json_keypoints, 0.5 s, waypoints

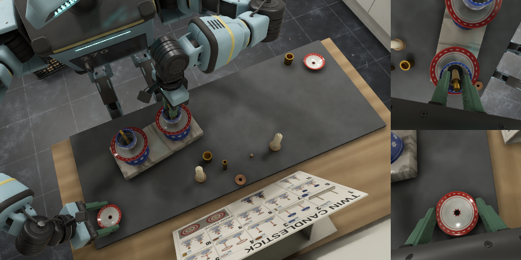R 617 -172 32, -11 63 -77, 98 18 0, 68. L 435 109 167, 3 -16 -99, -98 -19 0, 22. Base. Camera 886 70 916, -43 9 -90, 37 92 -8
{"right": {"points": [630.6, -248.1, 124.3, 573.6, -180.3, 32.0, 660.5, -164.4, 32.4]}, "left": {"points": [431.6, 128.6, 284.8, 414.8, 105.0, 166.5, 455.9, 112.8, 166.5]}, "base": [0.0, 0.0, 0.000]}

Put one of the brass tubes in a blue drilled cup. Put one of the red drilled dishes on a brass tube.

{"right": {"points": [630.9, -248.0, 124.0, 578.7, -179.5, 31.7, 655.8, -165.3, 31.8]}, "left": {"points": [432.2, 150.7, 292.3, 415.1, 126.9, 173.9, 457.1, 134.9, 174.0]}, "base": [-0.1, 0.1, 0.000]}
